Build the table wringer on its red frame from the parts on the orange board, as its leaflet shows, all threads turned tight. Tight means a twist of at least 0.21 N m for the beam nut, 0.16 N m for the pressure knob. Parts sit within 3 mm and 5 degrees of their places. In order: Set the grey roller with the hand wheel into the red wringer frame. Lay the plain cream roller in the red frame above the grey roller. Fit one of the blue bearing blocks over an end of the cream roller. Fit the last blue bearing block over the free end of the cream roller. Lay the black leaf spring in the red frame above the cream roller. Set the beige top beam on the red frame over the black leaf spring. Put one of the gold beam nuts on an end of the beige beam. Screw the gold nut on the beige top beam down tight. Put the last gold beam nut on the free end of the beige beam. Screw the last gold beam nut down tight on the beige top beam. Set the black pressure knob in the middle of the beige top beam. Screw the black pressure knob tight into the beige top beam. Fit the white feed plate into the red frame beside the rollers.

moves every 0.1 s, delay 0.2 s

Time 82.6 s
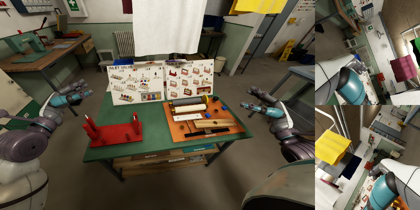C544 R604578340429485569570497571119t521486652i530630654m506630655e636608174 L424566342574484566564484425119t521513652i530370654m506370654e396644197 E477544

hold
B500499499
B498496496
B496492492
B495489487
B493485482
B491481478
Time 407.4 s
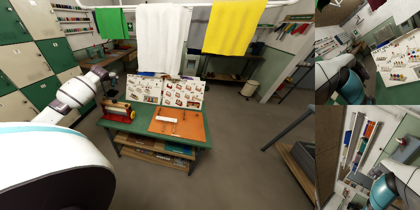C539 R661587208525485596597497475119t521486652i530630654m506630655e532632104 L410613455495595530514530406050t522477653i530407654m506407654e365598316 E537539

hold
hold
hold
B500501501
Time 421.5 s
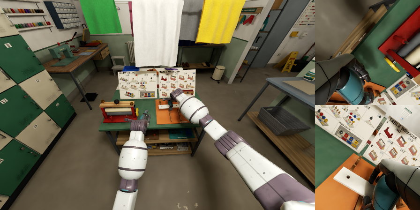C542 R522668434500600500491500600022t524529633i526587635m509555579e587620309 L480659400521500598500400500030t522467653i530417655m506417655e461662240 E497541

R457486479e487505501
R457489479499501500500e483506501
R457489479e481505501
R458488480e481504501
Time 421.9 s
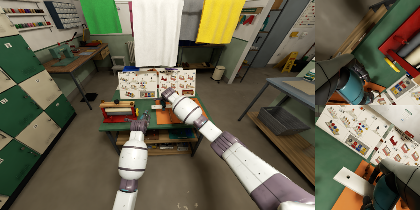C542 R506663426500600500492500600022t524529633i526587635m509555579e583621309 L480659400521500598500400500030t522467653i530417655m506417655e462662240 E497541

R462491482500500500500e482504501
R471495485e485504501
R482495491e490501501
R492497496
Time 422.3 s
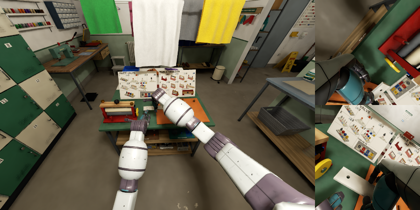C542 R489658417500600500493500600022t524529633i526587635m509555579e574624310 L480659400521500598500400500030t522467653i530417655m506417655e462662240 E497541

hold
hold
hold
hold
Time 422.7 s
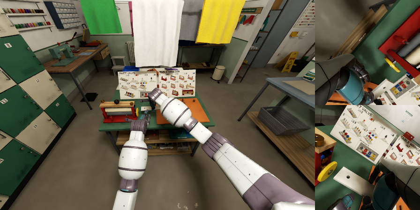C542 R487658416500600500493500600022t524529633i526587635m509555579e573624310 L480659400521500598500400500030t522467653i530417655m506417655e462662240 E497541

hold
R499500500
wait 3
L502500510501500499500
L505500520503500498500
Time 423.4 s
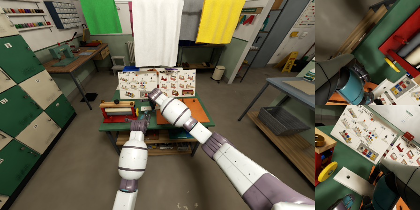C542 R487658416500600500493500600022t524529633i526587635m509555579e573624310 L480659400521500598500400500030t522467653i530417655m506417655e462662240 E497541

L506500525
L506501524501500499500
L505499522
L504499518
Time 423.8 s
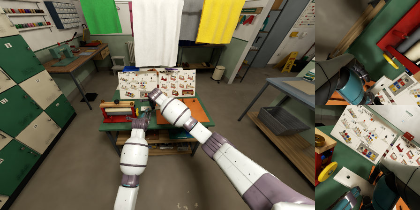C542 R487658416500600500493500600022t524529633i526587635m509555579e573624310 L482659408521497598498400497030t522467653i530417655m506417655e464660247 E497541

L502499510
hold
hold
L500500500t500499500i500502500m500502500
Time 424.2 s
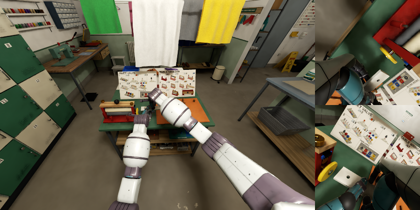C542 R487658416500600500493500600022t524529633i526587635m509555579e573624310 L483659414521496598498400497030t522467653i530417655m506417655e465659251 E497541

Lt500496500i500505500m500505500
Lm500505500
Rt502511496i501490497 Lt500496500i500505500m500505500
Lt500497500i500505500m500505500
Lt500497500i500505500m500505500
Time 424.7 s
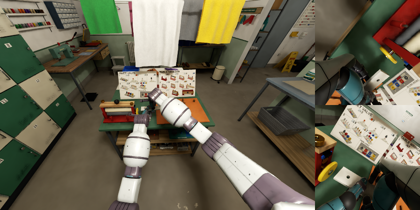C542 R487658416500600500493500600022t524529633i526587635m509555579e573624310 L483659414521497598498400497022t522464653i530422655m506421655e465659252 E497541

Lt499497500i500505500m500506500
Lt499497500i500505500m500506500
Lt500496500i500505500m500506500
Li500506500m500506500
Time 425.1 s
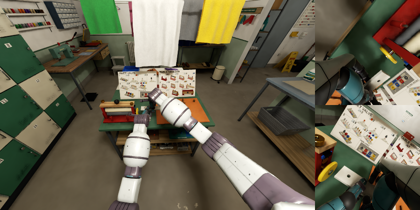C542 R487658416500600500493500600022t525529633i525587635m509555579e573624310 L483659414521497598498400497014t522461653i530427655m506426655e465659252 E497541

Lt500496501i500506500m500501500
Lt500501500i500502499m500502499
Lt500495498i500502498m500503498
Lt501491497i500504498m500505498
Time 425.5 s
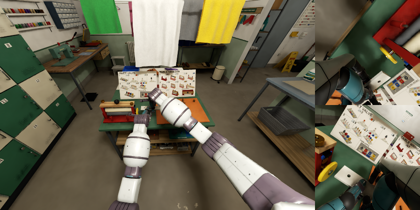C542 R487658416500600500493500600022t525529633i525587635m509555579e573624310 L483659414521497598498400497006t521458653i530432655m506432655e465659252 E497541

Lt501488496i500506498
hold
Lt501489497i500507498m501505498
hold
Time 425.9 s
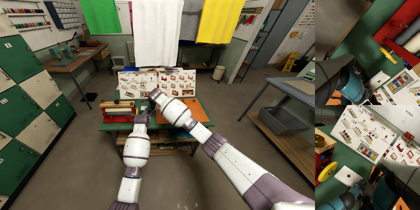C542 R487658416500600500493500600022t525529633i525587635m509555579e573624310 L483659414521497598498400497004t521457653i530433654m505432655e465659252 E497541

hold
Rt500505499i501495499
Rt499500500i500499500
Rt500499500i500501500
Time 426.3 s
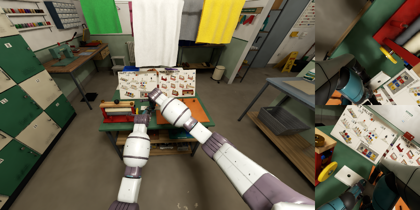C542 R487658416500600500493500600022t525529633i525587635m509555579e573624310 L483659414521497598498400497004t522457653i530433655m506432655e465659252 E497541

hold
Rt500499500i500501500
Rt500498500
Rt500495501i499505501m500500501
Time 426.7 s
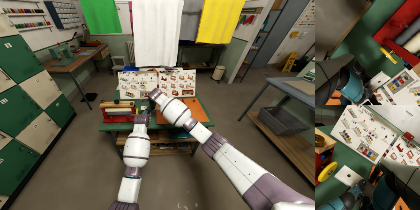C542 R487658416500600500493500600024t525528633i525589635m509555579e573624310 L483659414521497598498400497004t521457653i530433655m506432655e465659252 E497541

Rt499490508i498507506m500499506
Rt497493508i498508508m500500507
Rt496497505i498504506m500500507
Rt497500502m500500507
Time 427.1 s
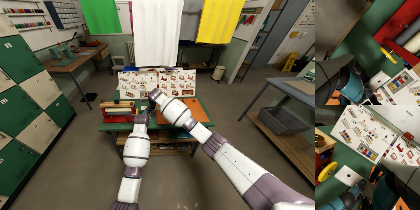C542 R487658416500600500493500600036t524519640i523597641m509555584e573624310 L483659414521497598498400497004t522457653i530433655m506432655e465659252 E497541

Rm500500506
R500493500m500499505
R500481500t501500500m500500503
R504468501502500501500
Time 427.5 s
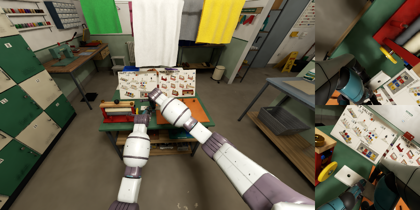C542 R487658416500600500493500600037t521519642i523598643m509555590e573624310 L483659414521497598498400497004t522457653i530433655m506432655e465659252 E497541

R511462500506498501500
R523462499510496501500
R533465499513494501500e544497489
R540469500514494502500e550498484 L497499495
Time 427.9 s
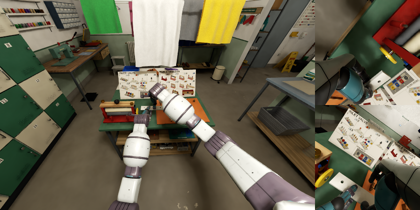C542 R491642416499600508490492599036t522519641i523598643m509555593e580622310 L483659414521497598498400497004t522457653i530433655m506432655e465659252 E497541

R541472500514494502500e549499480 L491499487500499500500e493505488
R537477499513494502500e543499480 L484500477499499499500e488508480
R528482499511495502500e534498482 L478499469499499499500e486509474
R518488500507497501500 L472498468499499499500e482508472
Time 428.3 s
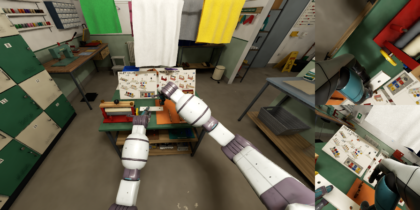C542 R505632417496597526483474595036t522519641i523598643m509555593e594621305 L480659410521497598498400497004t522457653i530433655m506432655e463660249 E497541

R508495500 L467499472499499500500e475507476
L461499481e470505483
L456501489e467504489
L453499495e466501494
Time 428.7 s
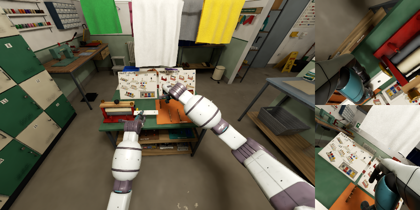C542 R512627417493594534480466592036t522519641i523598643m509555593e604620300 L468658398519499598498400499004t522457653i530433655m506432655e456663239 E497541

L452500497e466500496
L452500498e466499497
L452502497e466498497
L451501498e466497496
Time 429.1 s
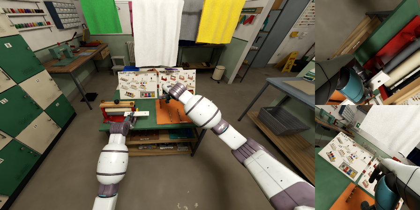C542 R512627417493594533480466592036t522519641i523598643m509555593e604620300 L449658396519499598497400499004t522457653i530433655m506432655e443664235 E497541

L451500498e467495497
L452501498e468495497
L454501499e469494498
L459504503
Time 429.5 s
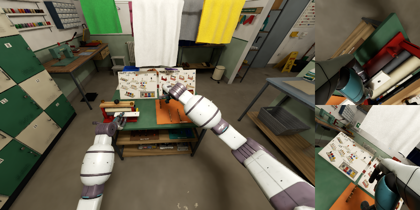C542 R512628417493594533480466592036t522519641i523598643m509555593e605620300 L429659395520499598497400499004t522457653i530433655m506432655e429663234 E497541

L466507510t502489497i499507497e494497510
L475510514e508499516
L485510516
L492507513
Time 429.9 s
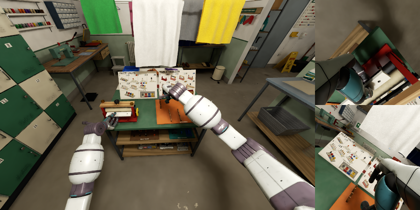C542 R512628417493594533480466592036t522519641i523598643m509555593e605620300 L413661398520499598497400499004t522457653i530433655m506432655e420660235 E497541

hold
hold
hold
hold
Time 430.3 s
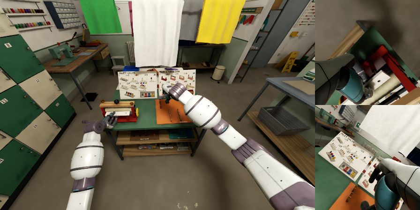C542 R512628417493594533480466592036t522519641i523598643m509555593e605620300 L410664402520499598498400499004t522456653i529433654m506432655e421660240 E497541

L500505500498500500500
L501510500496500500500
L501511500
L501509500
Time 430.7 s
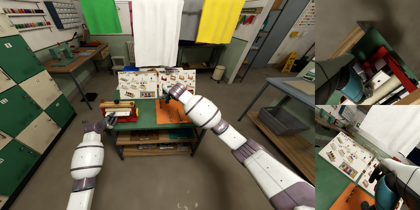C542 R512628417493594533480466592036t522519641i523598643m509555593e604620300 L410665401520501598498400501004t522456653i529433654m506432655e421660240 E497541

L500509500
L500508500
L500505500
hold
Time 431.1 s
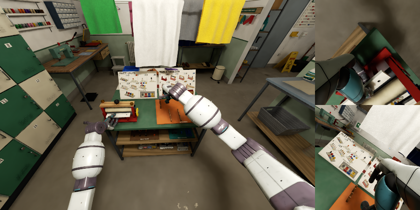C542 R512628417493594533480466592036t522519641i523598643m509555593e604620300 L410670402520502598498400503004t522456653i529433654m506432655e422660240 E497541

hold
L500502500
L500504500t501492497i500505498m500504498
L500504500t500497499i500502499m500501499
Lt500501500i500499500m500499500
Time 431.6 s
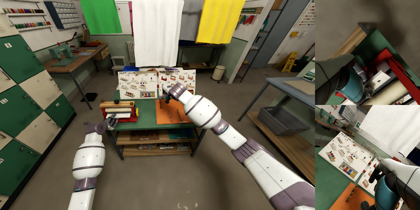C542 R512628417493594533480466592036t522519641i523598643m509555593e604620300 L410670402520502598498400503004t522456653i529433654m506432655e422660240 E497541

hold
Lt500501500i500499500m500499500
Lt500501500i500499500m500499500
Lt500503500i500497500m500497500
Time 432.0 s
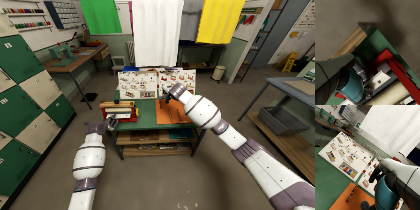C542 R512628417493594533480466592036t522519641i523598643m509555593e604620300 L410671402520502598498400503007t521458653i530431655m506431655e422660240 E497541

Lt500505500i500492499m500492499
Lt500504500i500493500m500493499
Lt500501500
L500500498t500499500m500499500
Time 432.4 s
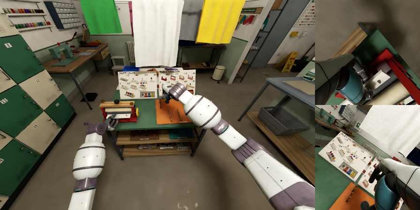C542 R512628417493594533480466592036t522519641i523598643m509555593e604620300 L410671402520502598498400503012t521461653i530429654m506427655e422660240 E497541

L498500491
L497500483e495503483
L495499477e494503478
L495499474t500502500i500498500m500498500e495503476
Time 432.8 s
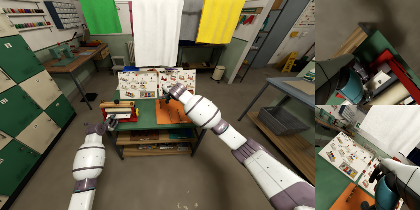C542 R512628417493594533480466592036t522519641i523598643m509555593e604620300 L410671400520502598498400503018t521462653i530423655m506423654e422660239 E497541

L494493472t500505500i500494500m500494500e495502474
L494489470t500509500i500491500m500491500e494501472
L494483468t500509500i500490500m500491500e493500471
L494479467500500500500e496500472
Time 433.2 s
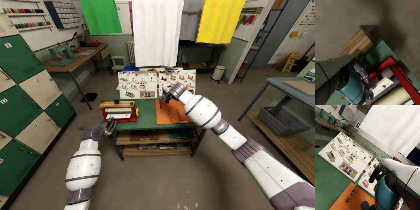C542 R512628417493594533480466592036t522519641i523598643m509555593e604620300 L408670388519503598498400503024t521464653i530420655m506419654e419662225 E497541

L493478466i500497500e503502475
L494478468e505502477
L495482474e509502483
L496486481e508501488
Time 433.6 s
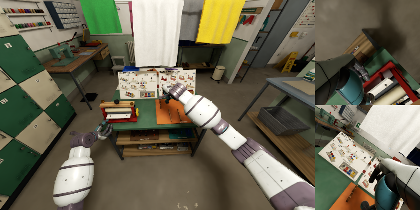C542 R512628417493594533480466592036t522519641i523598643m509555593e605620300 L405662376519503598498400503039t521471653i530412655m506412654e419662217 E497541

L498493490
hold
L500500501
hold
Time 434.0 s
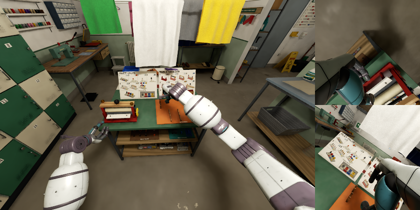C542 R512628417493594533480466592036t522519641i523598643m509555593e604620300 L403656367519503598498400503040t521472653i530412655m506412654e421662212 E497541

hold
hold
hold
hold
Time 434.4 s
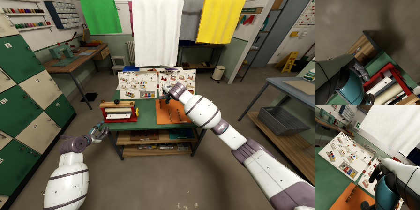C542 R512628417493594533480466592036t522519641i523598643m509555593e604620300 L403656367519503598498400503040t521472653i530412655m506412654e421662212 E497541

hold
hold
hold
hold
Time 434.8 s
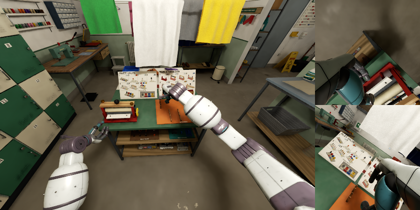C542 R512628417493594533480466592036t522519641i523598643m509555593e604620300 L403656367519503598498400503040t521472653i530412655m506412654e421662212 E497541

hold
hold
hold
hold
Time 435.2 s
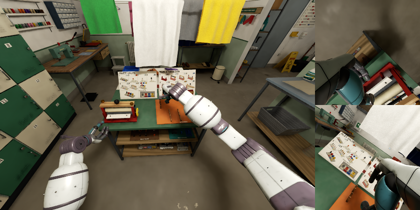C542 R512628417493594533480466592036t522519641i523598643m509555593e604620300 L403656367519503598498400503040t521472653i530412655m506412654e421662212 E497541

done
